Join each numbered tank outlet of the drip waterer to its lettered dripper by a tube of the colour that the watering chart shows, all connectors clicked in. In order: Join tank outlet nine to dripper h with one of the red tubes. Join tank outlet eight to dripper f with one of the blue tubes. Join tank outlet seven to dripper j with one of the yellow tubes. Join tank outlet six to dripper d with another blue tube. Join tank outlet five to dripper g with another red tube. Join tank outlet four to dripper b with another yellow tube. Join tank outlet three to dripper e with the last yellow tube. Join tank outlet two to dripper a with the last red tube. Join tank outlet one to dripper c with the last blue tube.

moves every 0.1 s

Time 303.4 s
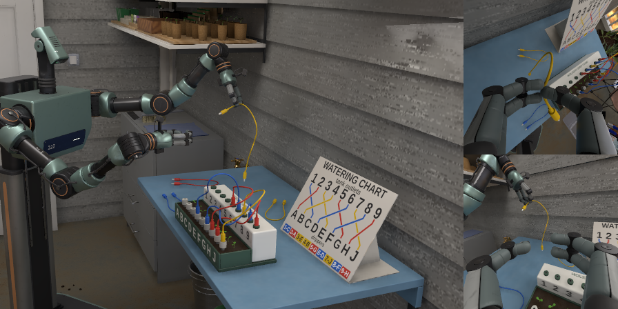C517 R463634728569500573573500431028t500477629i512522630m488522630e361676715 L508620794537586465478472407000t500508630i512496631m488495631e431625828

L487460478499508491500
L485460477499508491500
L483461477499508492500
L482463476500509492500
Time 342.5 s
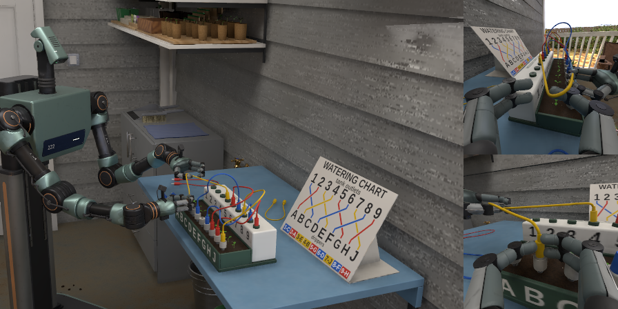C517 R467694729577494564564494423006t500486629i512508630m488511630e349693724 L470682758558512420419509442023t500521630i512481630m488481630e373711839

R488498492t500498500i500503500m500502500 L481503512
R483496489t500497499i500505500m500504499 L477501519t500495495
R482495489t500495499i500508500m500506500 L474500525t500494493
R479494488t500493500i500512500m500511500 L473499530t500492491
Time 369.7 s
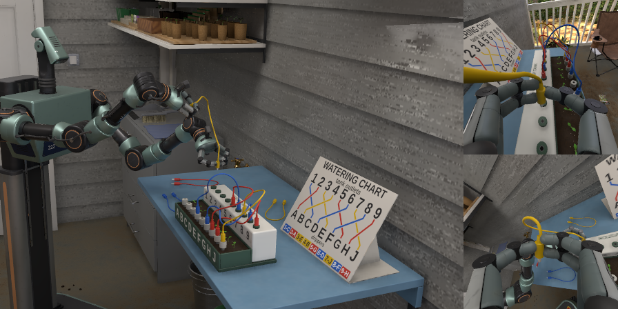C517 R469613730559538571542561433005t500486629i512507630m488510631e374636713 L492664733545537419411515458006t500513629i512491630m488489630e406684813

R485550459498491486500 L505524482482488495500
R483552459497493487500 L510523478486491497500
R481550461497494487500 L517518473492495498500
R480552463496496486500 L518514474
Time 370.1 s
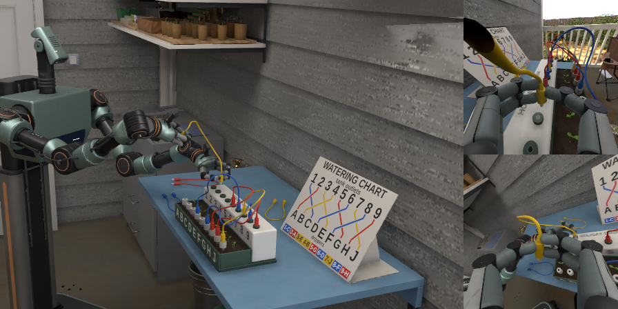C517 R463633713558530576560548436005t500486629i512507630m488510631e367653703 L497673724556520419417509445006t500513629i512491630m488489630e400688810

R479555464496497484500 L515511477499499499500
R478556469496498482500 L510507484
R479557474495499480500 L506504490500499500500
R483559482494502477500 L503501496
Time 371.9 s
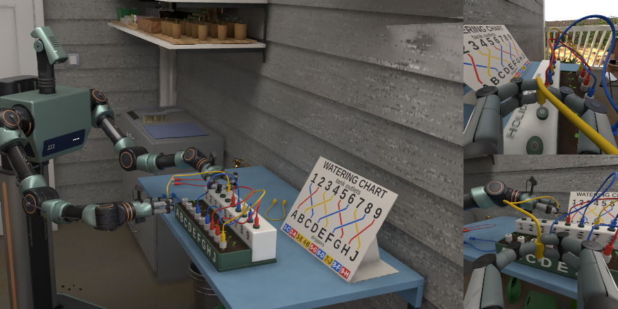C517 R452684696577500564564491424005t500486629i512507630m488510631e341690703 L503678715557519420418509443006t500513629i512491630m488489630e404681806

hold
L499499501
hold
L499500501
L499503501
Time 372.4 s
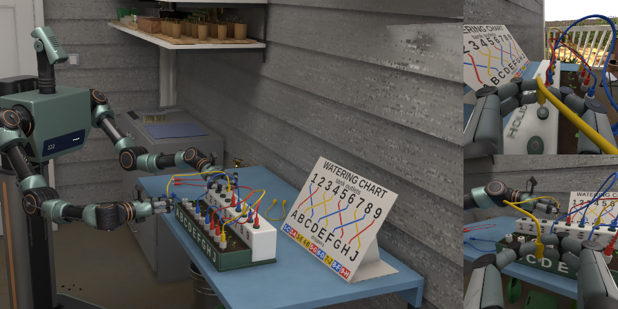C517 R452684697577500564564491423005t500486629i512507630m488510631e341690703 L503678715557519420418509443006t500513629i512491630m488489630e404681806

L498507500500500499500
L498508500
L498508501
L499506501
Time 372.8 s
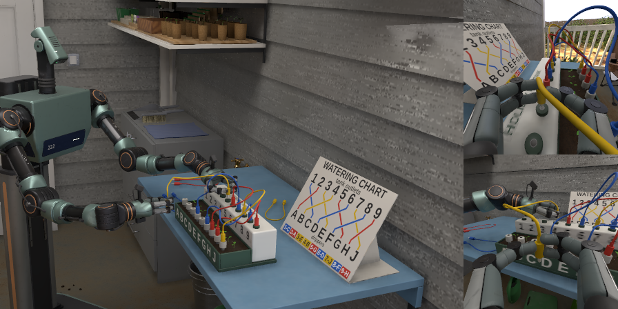C517 R452684697577500564564491423005t500486629i512507630m488510631e341690703 L503681715557518420418509443006t500513629i512491630m488489630e403681806

L499506502
L499506501500500501500
L499508501
L500510501
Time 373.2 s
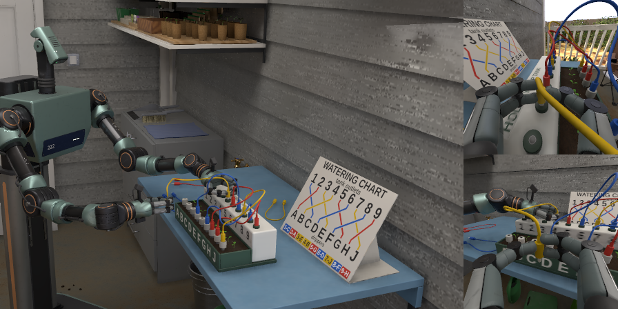C517 R452684697577500564564491423005t500486629i512507630m488510631e341690703 L503683715557518420418509443006t500513629i512491630m488489630e403681806

L500512501501500502500
L499512502
L499514501502500502500
L500515501503500502500
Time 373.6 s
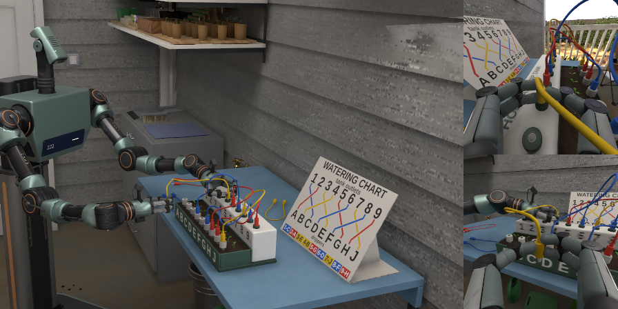C517 R452684697577500564564490423005t500486629i512507630m488510631e341690703 L503684715557519420418508443006t500513629i512491630m488489630e404681806

L500515501502501502500
L499512502498501499500
L499510502
L499506502500500500500
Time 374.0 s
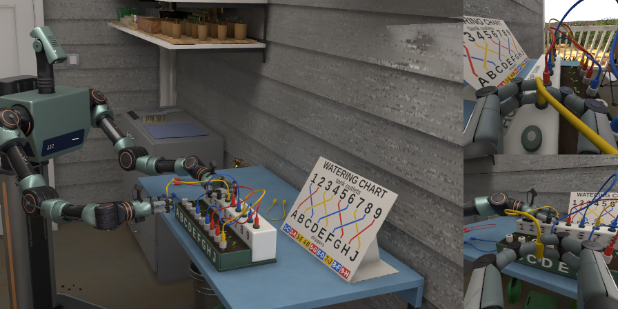C517 R452684697577500564564490423005t500486629i512507630m488510631e341690703 L503685715557517420418508443006t500513629i512491629m488489630e404681806

L499504501502500501500
L499504501
hold
hold
L499502501t500488493i500508496m500510495
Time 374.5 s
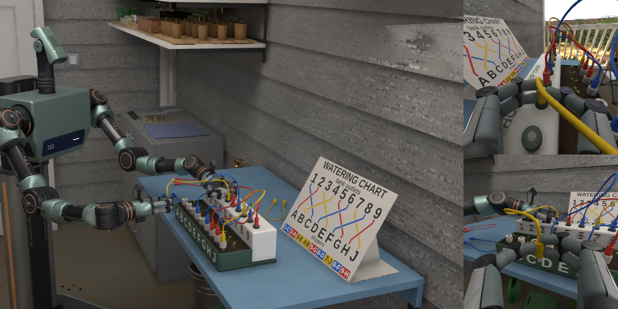C517 R452684697577500564564491423005t500486629i512507630m488510631e341690703 L503685715557519420418509443006t500513629i512491629m488489630e403682806

L499500502t500496497i500501499m500503498
L496499505t500504500i500493501m500494500
L493498509t500507500i500491501m500492500
L489497515t500507500i500491501m500492500
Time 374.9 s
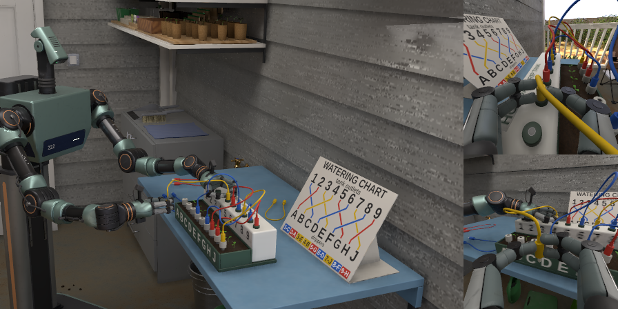C517 R452685697577500564564491423005t500486629i512507630m488510631e341690703 L502686717557520420418509443014t500517629i512485630m488485630e402684807

L485495521
L481496529500502500500t500501500i500498500m500498500
L478496537500503500500
L476496546500504500500
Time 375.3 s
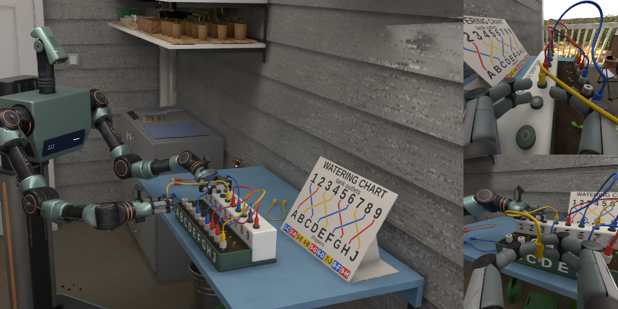C517 R452684697577500564564491424005t500486629i512507630m488510631e341690703 L495684728556520419417509445023t500521629i512480631m488480630e396693814

R500499503 L474496554499505500500
R498499512501500499500 L475495559499506500500
R496499524 L476495561500506500500
R496499539502499500500 L480495559500505500500
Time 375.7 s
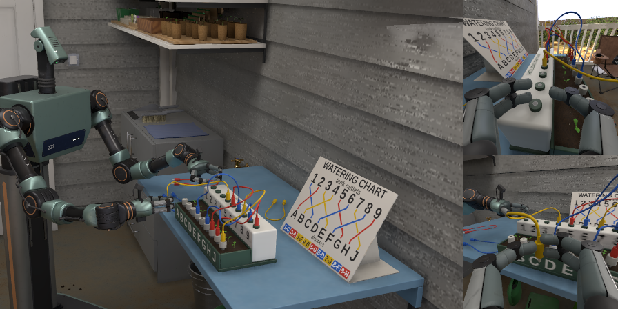C517 R452684701577499564564491423005t500486629i512507630m488510631e339693706 L485683750550520416413509451023t500520629i512480631m488480630e391703834

R499498548502499501500 L483496553500505500500
R513500548501500502500 L487496540499504500500
R528502541500502503500 L491497527
R533504533 L495499514500501500500
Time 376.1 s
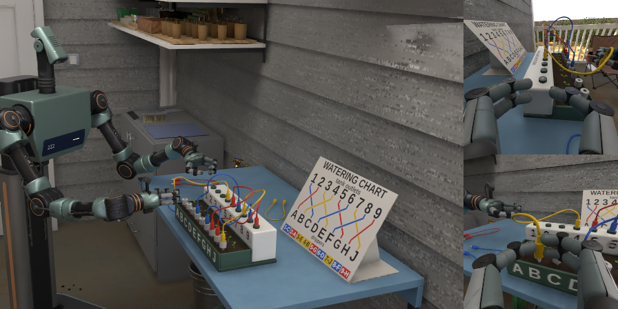C517 R457685720577500564564494423005t500486629i512507630m488510631e342697719 L480682768546519413411508455023t500520629i512480631m488480630e391704855

R528505526
R520504520
R513502516500499500500 L499498499
R506500509
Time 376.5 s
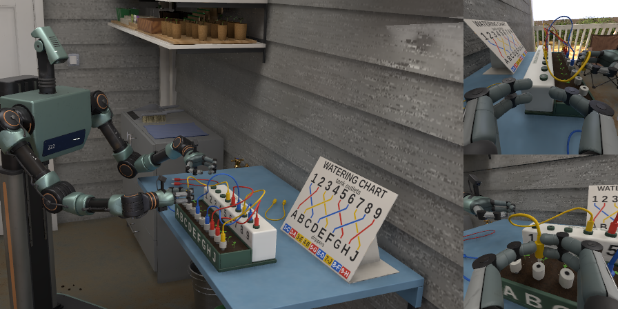C517 R467687728577500564564494423005t500486629i512507630m488510631e350693724 L480682769545520413411508455023t500520629i512480631m488480630e391704857

R501499504
hold
hold
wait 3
R498499498
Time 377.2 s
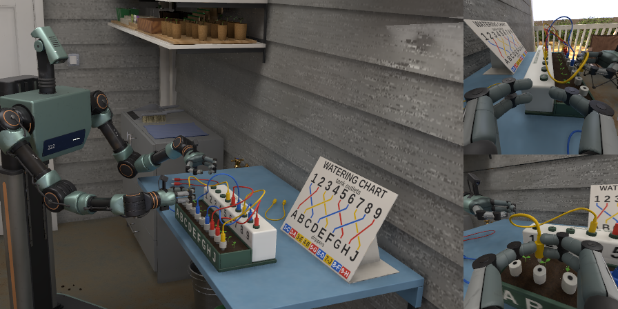C517 R468687730577500564564494423005t500486629i512507630m488510631e350693725 L480682769546520413411508455023t500520629i512480631m488480630e391704857

hold
hold
hold
R499502500
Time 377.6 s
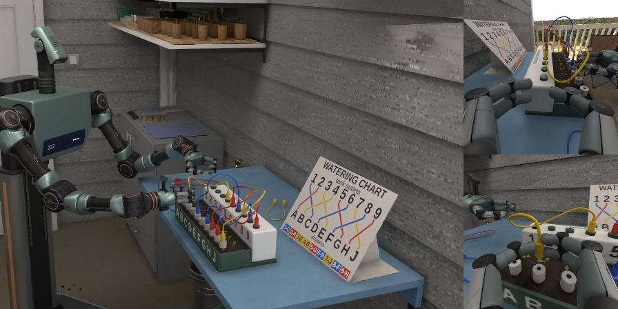C517 R468687729577500564564494423005t500486629i512507630m488510631e350693724 L480682769546520413411508455023t500520629i512480631m488480630e391704857

R498505500499500500500
R498507499
R498507500
R499507500
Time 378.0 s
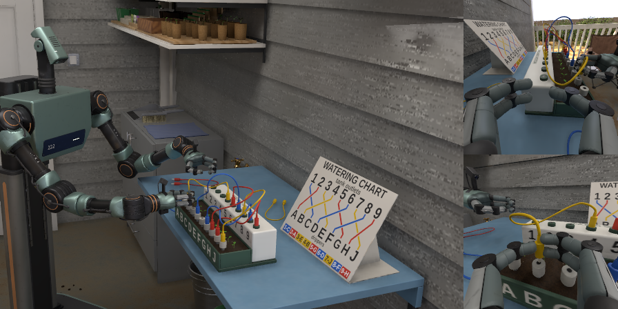C517 R468690729577501564564494423005t500486629i512507630m488510631e350693724 L480682769545520413411508455023t500520629i512480631m488480630e391704857

R499506500
R499506500
R499507500500500501500
R499510500 L499500499
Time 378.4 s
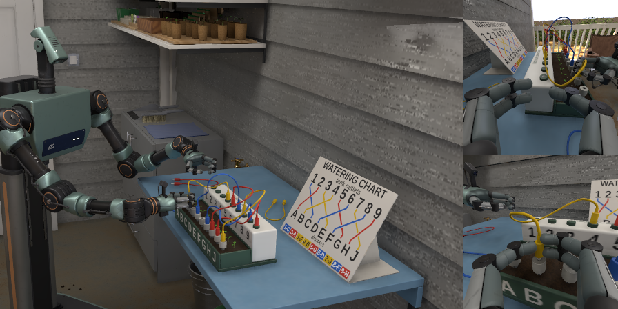C517 R468692729577501564564494423005t500486629i512507630m488509631e350693724 L479682769546520413411509455023t500520629i512480631m488480630e391704857

R499511500
R499512500
R499513500499500502500 L500499500
R499515500499500503500
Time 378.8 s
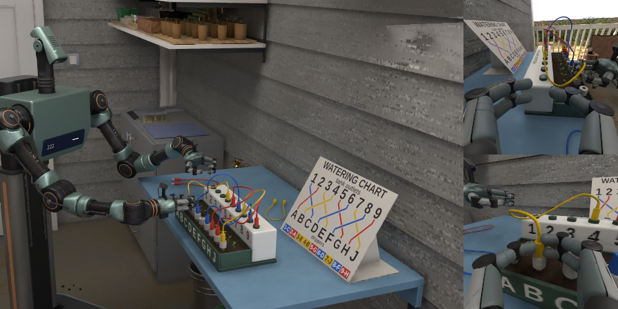C517 R468694729577502564564494423005t500486629i512507630m488509631e350693724 L479682769546520413411509455023t500520629i512480631m488480630e391704856

R500512500498500503500
R499513499500500501500
R499513499503500499500
R499509499502500499500
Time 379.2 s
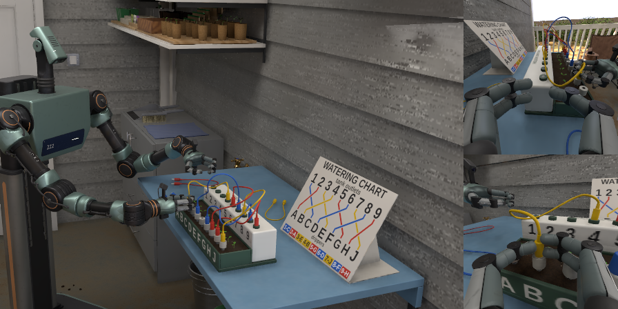C517 R468694729577500564564494423005t500486629i512507630m488509631e351692724 L479681769546520413411509455023t500520629i512480631m488480630e391704856

R499505499500501501500
hold
R499505499500500501500
hold
hold
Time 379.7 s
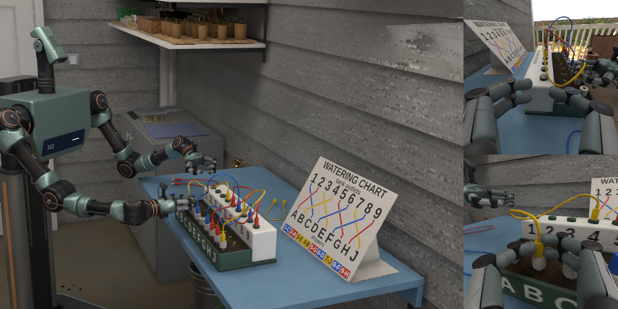C517 R468694729577501564564494423005t500486629i512507630m488509631e350693724 L480682769546520413411509455023t500520629i512480631m488480630e391704856

R499502500t500514492i500489493 L504505505505501500500
R498500500t500509495i500495496m500494496 L510510512510502501500
R495499496t500499500i500506499m500504499 L518515523517503502500
R490498492t500492501i500511500m500511500 L522518532522503503500
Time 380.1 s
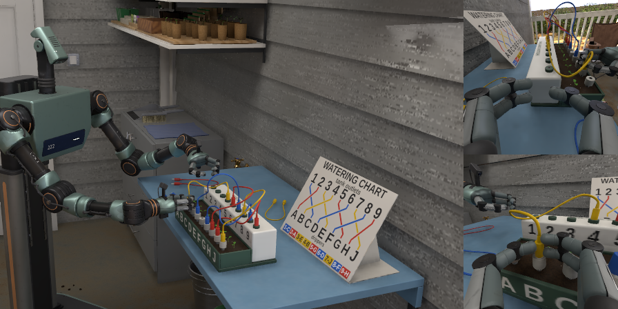C517 R467694729577501564564494423007t500485629i512508630m488510631e349693724 L484686774543531415410513459023t500520629i512480631m488480630e396701859

R484496486t500491501i500512500m500512500 L524519542526502504500
R479494483i500511501m500511500 L524518548527502505500
R473491478t500497500m500505500 L521516552528502506500
R468487475i500503500 L518515554528502507500
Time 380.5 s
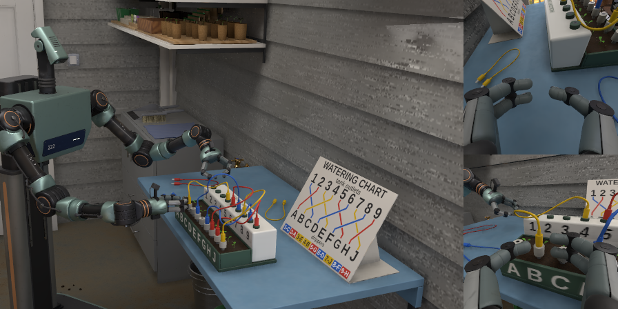C517 R460692722577502564564495423028t500477630i512521630m488522630e343697721 L494695792537562431407521469023t500520629i512480631m488480630e407691864

R464481470500499500500 L513514555528502509500
R463473469501497500500 L508513556528502511500
R470460473502493500500 L504512557527502513500
R478449481503488500500 L502510557525500513500
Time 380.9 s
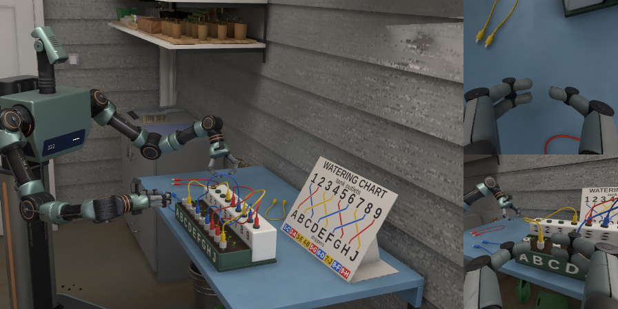C517 R446682711574501567567496426029t500477630i512522630m488522630e335698710 L498701816525588460404518479023t500520629i512480631m488480630e415682864

R482443486503486500500 L501510557522499513500
R481444487503486501500 L500509558520498513500
R479448488502488501500 L497507555518497512500
R479455489501489501500 L495505548516496510500
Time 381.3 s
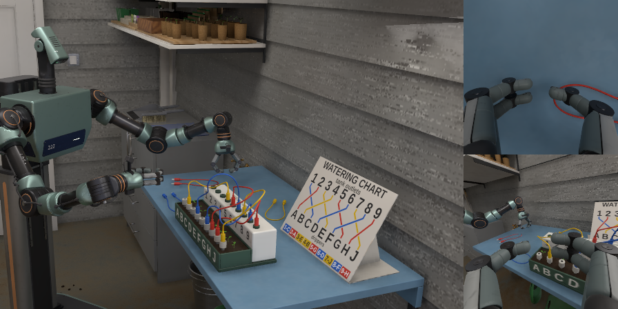C517 R438659705561500579579499439029t500477630i512522630m488522630e339688699 L499705840508599487402506481023t500520629i512480631m488480630e420675863

R481465491500491501500 L494504538512497508500
R486474494500494501500 L494502528509498506500
R492487498500497500500 L496500514505499503500
R496494499 L498499505
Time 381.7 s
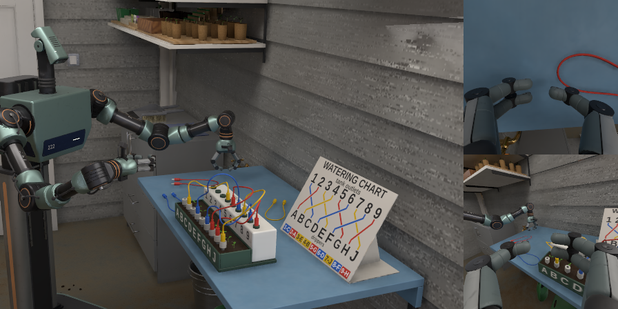C517 R432649703553501585585500447029t500477630i512522630m488522630e341682694 L497707853500600500402500478023t500520629i512480631m488480630e422672864

hold
hold
hold
hold
B500502498
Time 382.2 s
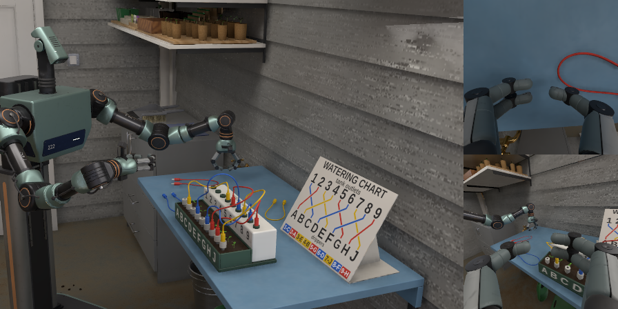C517 R432649703553500585585500447029t500477630i512522630m488522630e341682693 L497707853500600500402500478023t500520629i512480631m488480630e422672864

B501510491
B503520480
B504532468
B506542458
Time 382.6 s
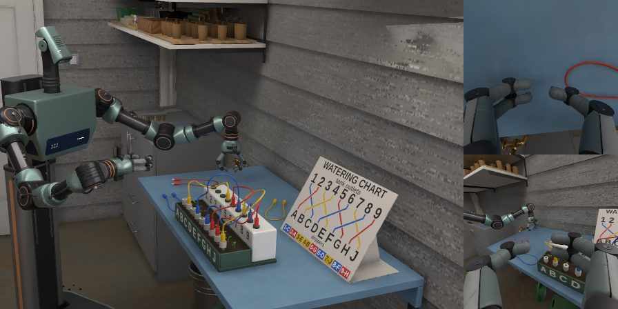C517 R430649702559500581581500441029t500477630i512522630m488522630e339682698 L505706847500600501401500484023t500520629i512480631m488480630e429672864

B507551450
B509558443
B510563437
B512568431
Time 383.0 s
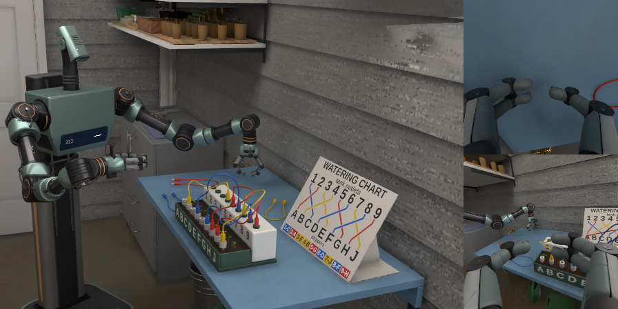C517 R427649703571500570570500429029t500477630i512522630m488522630e337682713 L525707834500600500400500501023t500520629i512480631m488480630e452672863

B512570430
B513572428
B512569431
B511566433
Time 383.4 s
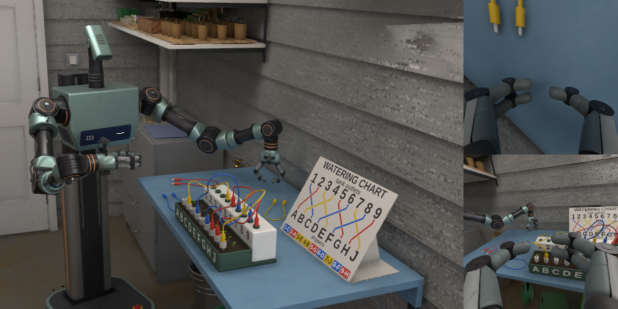C517 R424649705584500554554500416029t500477630i512522630m488522630e337682732 L546707813500600500402500521023t500520629i512480631m488480630e479672856

B510561438
B509554446
B507547453
B505538462
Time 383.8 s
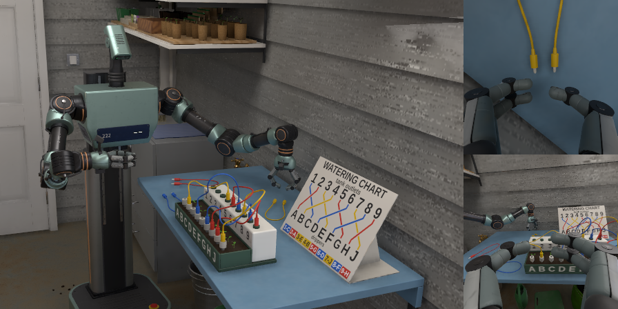C517 R422649706591501541541500409029t500477630i512522630m488522630e339682747 L559707795500600500406500535023t500520629i512480631m488480630e500672846

B503526473
B502516484
hold
hold
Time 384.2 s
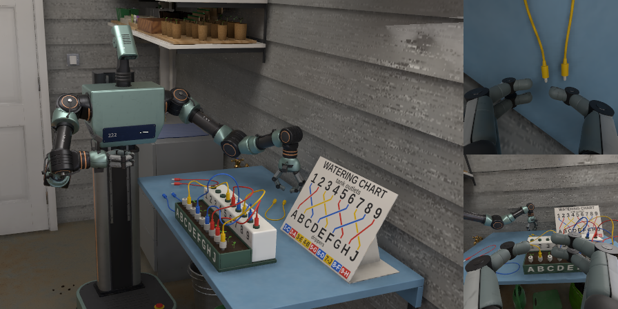C517 R421649707593500538538500407029t500477630i512522630m488522630e341682752 L561707790500600500408500539023t500520629i512480631m488480630e506672843

hold
hold
hold
hold
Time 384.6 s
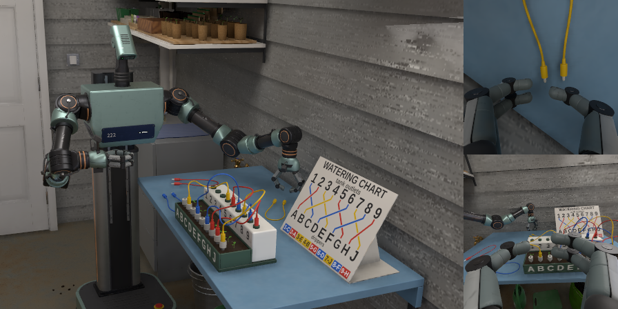C517 R420649706593500538538500407029t500477630i512522630m488522630e341682752 L561707790500600500408500539023t500520629i512480631m488480630e506672843

hold
hold
hold
hold
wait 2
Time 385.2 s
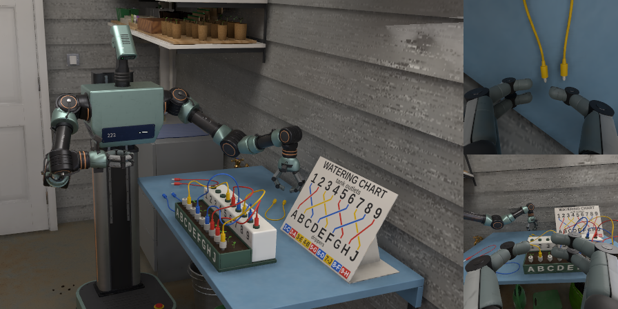C517 R420649706593500538538500407029t500477630i512522630m488522630e341682752 L561707790500600500408500539023t500520629i512480631m488480630e506672843

hold
L497503498500499500500
L494507495500497500500
L493512494500497500500
L493514493500497500500
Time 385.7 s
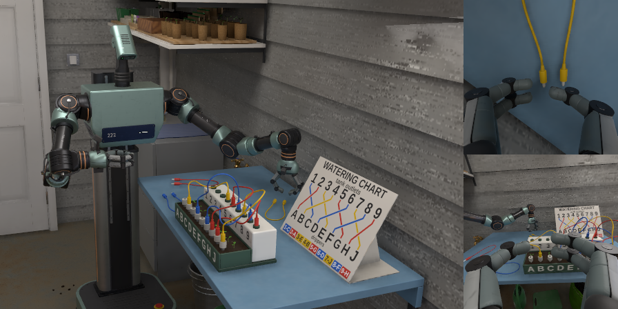C517 R420649706593500538538500407029t500477630i512522630m488522630e341682752 L560710788500600500407500536023t500520629i512480631m488480630e505674842

L494516494500497500500
L495514496
L497511498499498500500
L500508499
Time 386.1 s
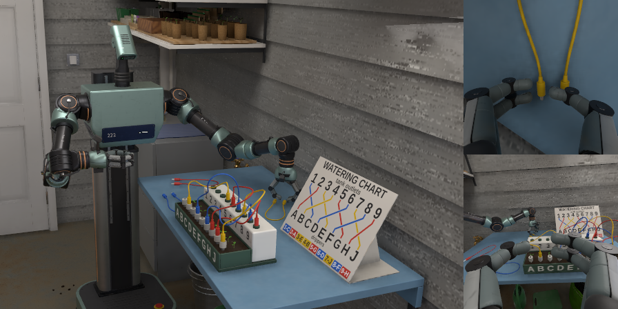C517 R420649706593500538538500407029t500477630i512522630m488522630e341682752 L558716786500600500406500533023t500520629i512480631m488480630e503676841

L503505499500500500500
L505504498
L506503498
L506503499
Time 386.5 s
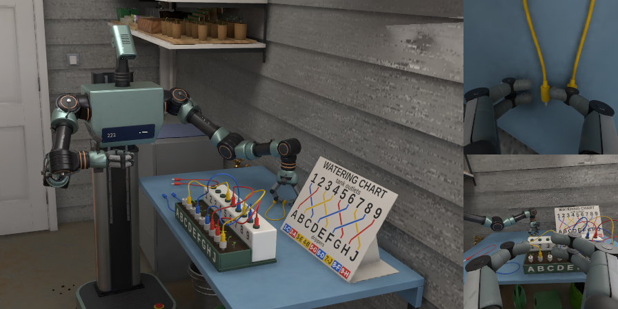C517 R420649706593500538538500407029t500477630i512522630m488522630e341682752 L560719785499600500406499533023t500520629i512480631m488480630e503674839

L504504499
L502505500
L500503501
hold
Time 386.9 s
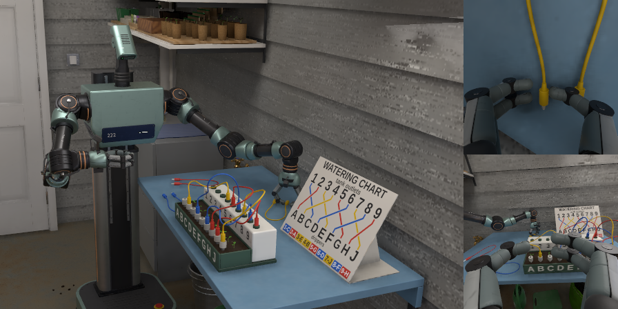C517 R420649706593500538538500407029t500477630i512522630m488522630e341682752 L562720785499600500406499533023t500520629i512481630m488481630e503673838

L499500501
hold
Lm500500501
Li500500501
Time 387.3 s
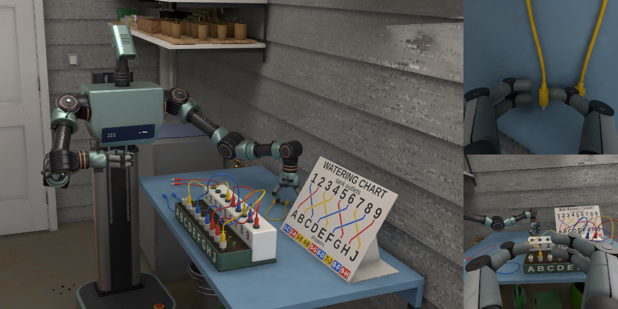C517 R420649706593500538538500407029t500477630i512522630m488522630e341682752 L562720785500600500406500533023t500520629i512481630m488481630e503673838

Lt500495501i500504501m500504501
Lm500505500
Li500505500m500505500
L499501501t500497500i500505500m500505500
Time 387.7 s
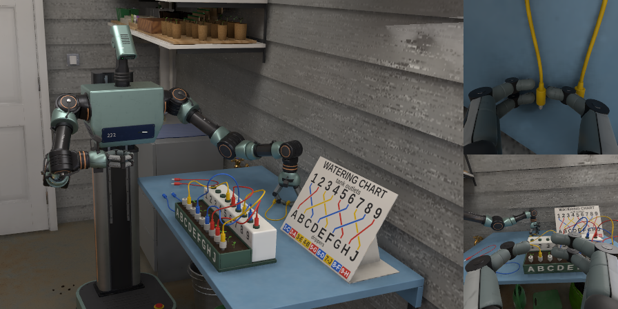C517 R420649706593500538538500407029t500477630i512522630m488522630e341682752 L562720785500600500406500533014t500516630i512485631m488485630e503673838

Lt500497500i500505500m500505500
Lt500497500i500505500m500505500
Lt500502500i500505500m500499500
Lt500500499i500501500m500501500
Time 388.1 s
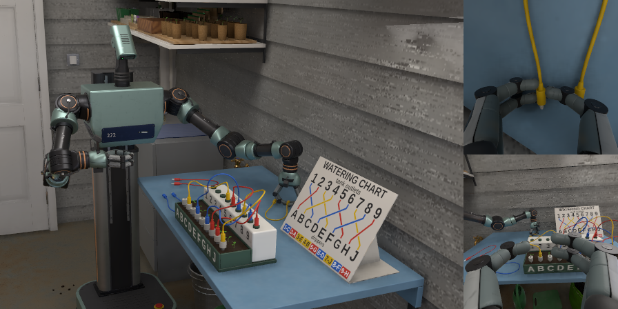C517 R420649706593500538538500407029t500477630i512522630m488522630e341682752 L562720785500600500406500533009t500515630i512490631m488488631e503673838

Lt500494497i500504498m500505498
Lt500489494i500507496m500510496
Lt500486492i500510494m500512494
Li500511494
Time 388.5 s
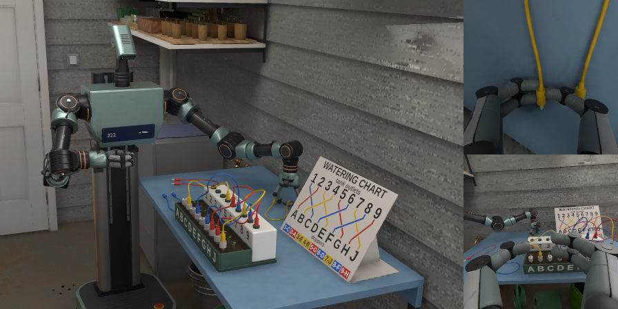C517 R420649706593500538538500407029t500477630i512522630m488522630e341682752 L562720785500600500406500533006t500513629i512491630m488489630e503673838

Lt500487492
Lm500512494
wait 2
L498499501
L498494501
L499486501
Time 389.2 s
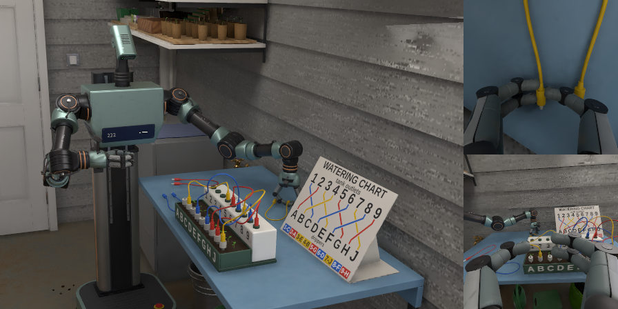C517 R420649706593500538538500407029t500477630i512522630m488522630e341682752 L562720785499600500406499533006t500513629i512491630m488489630e503673838

L500475499499500499500
L500467496497500499500
L502458490494500499500
L504449483490500499500
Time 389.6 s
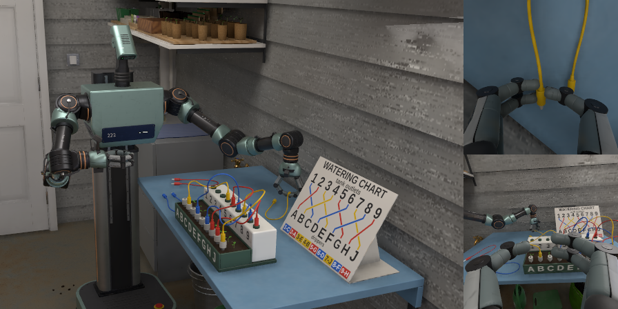C517 R420649706593500538538500407029t500477630i512522630m488522630e341682752 L562708782501600496406502533006t500513629i512491630m488489630e505670837

L504442478487501499500
L504438477486502498500
L503437479485502498500
L502435481485502497500
